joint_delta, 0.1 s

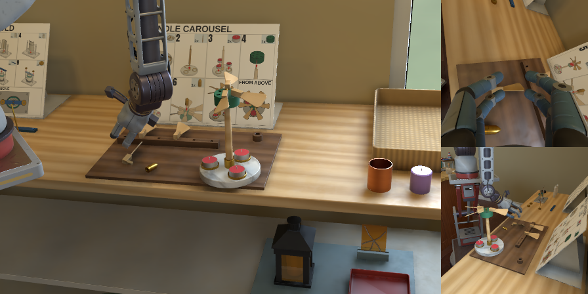R joints -8 58 125 -81 -47 49, 536 235 97, -2 72 -69, 80 43 43, 36, tips 18 -26 146, 18 26 147, -18 26 147, -18 -26 147. Torso joints 600. Base. Camera 59 -1078 731, 44 77 -45, 85 -52 -7

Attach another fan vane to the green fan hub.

R467479472407576469500m500500500r500500500 B500500500
